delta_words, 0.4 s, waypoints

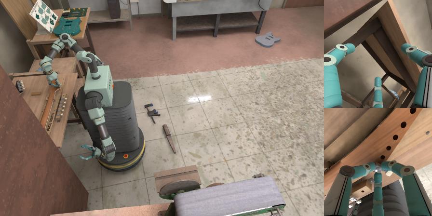R -988 1421 1544, 3 100 4, 86 -4 51, 16, tips 0 -15 146, 14 8 146, -14 8 147. L -718 1710 1040, -82 -57 -6, 56 -82 11, 104, tips 0 60 146, 52 -30 147, -52 -30 147. Base. Camera 2339, -2 75 66, 100 3 0

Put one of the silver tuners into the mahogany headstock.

R right 0 open 5t500496500i503501500m497501500 L right 0 tipaway 0 open 1t500500500i500500500m500500500 B500500500
